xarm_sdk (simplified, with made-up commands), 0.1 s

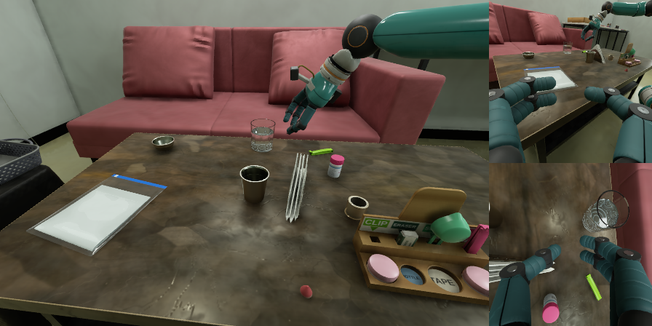R 491 -489 134, 51 13 -85, 65 -71 28, 25, tips 0 -22 145, 12 21 146, -12 21 146. L 524 197 117, 11 -99 -6, -99 -11 4, 34, tips 0 26 130, 12 -25 131, -12 -25 130. Base. Head -39 32. Camera 154 -56 340, 66 -54 -52, -63 -78 0
right.set_servo_cartesian([491.1, -489.4, 133.6, 162.0, -26.2, 50.8])
right.set_gripper_position(169)
right.move_thumb(0.0, -21.6, 144.5)
right.move_index(11.5, 20.5, 145.8)
right.move_middle(-11.5, 20.5, 145.8)
left.set_servo_cartesian([524.2, 197.1, 117.4, 147.0, -85.7, -50.7])
left.set_gripper_position(229)
left.move_thumb(0.0, 25.9, 129.7)
left.move_index(11.5, -25.4, 130.6)
left.move_middle(-11.5, -24.9, 130.4)
base.move(0.0, 0.0, 0.0)
head.move(-39.0, 31.6)

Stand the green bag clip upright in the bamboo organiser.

right.set_servo_cartesian([487.0, -545.5, 107.6, 167.0, -14.6, 55.8])
right.set_gripper_position(184)
right.move_thumb(0.0, -23.2, 145.6)
right.move_index(11.5, 21.9, 146.9)
right.move_middle(-11.5, 21.8, 146.9)
left.set_servo_cartesian([524.3, 197.2, 117.5, 147.0, -85.7, -50.7])
left.set_gripper_position(232)
left.move_thumb(0.0, 25.8, 129.7)
left.move_index(11.5, -25.9, 130.7)
left.move_middle(-11.5, -25.0, 130.3)
base.move(-0.1, -0.1, 0.0)
